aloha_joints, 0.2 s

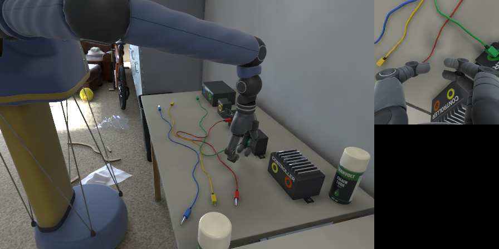R joints 100 51 -115 86 -73 7 81, 823 -474 66, 0 0 -100, 73 69 0, 26, tips 0 -25 158, 15 24 160, -15 24 160. Torso joints 732. Base. Camera 584 -1172 571, 7 88 -47, 100 -7 1
[1.740, 0.889, -2.000, 1.503, -1.281, 0.119, 1.422, 0.17, 0.000, -0.025, 0.158, 0.015, 0.024, 0.160, -0.015, 0.024, 0.160, 0.732, 0.000, 0.000, 0.000]

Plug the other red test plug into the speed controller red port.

[1.731, 0.924, -1.987, 1.506, -1.288, 0.101, 1.644, 0.17, 0.000, -0.025, 0.158, 0.015, 0.024, 0.160, -0.015, 0.024, 0.160, 0.732, 0.000, 0.000, 0.000]
